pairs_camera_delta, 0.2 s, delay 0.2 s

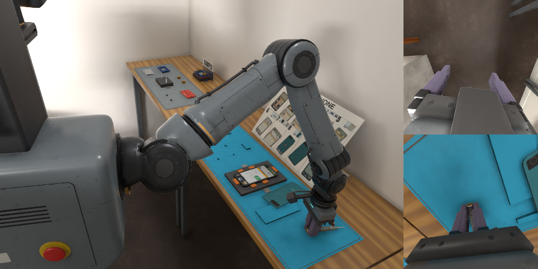R 341 295 913, -3 84 55, -15 -55 82, 15. L -388 200 1133, -3 84 55, 98 -8 17, 94. Base. Camera 1572, 3 -84 -55

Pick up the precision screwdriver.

R: position x=+1 y=-43 z=-20 rotation rx=+0.3 ry=+2.8 rz=+1.1 grip=-1 | base forward=+0 left=+0 turn_left=+0.0
